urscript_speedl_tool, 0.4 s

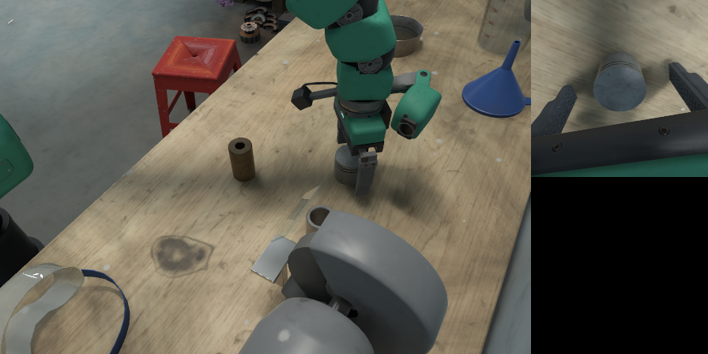R 112 518 475, 0 100 0, -13 0 99, 110. Camera 550, -5 75 65, 100 6 0

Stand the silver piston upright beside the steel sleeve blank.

speedl(in_tool([0.001, -0.001, 0.020, 0.00, 0.00, 0.00]), a=5)
rq_move(0)
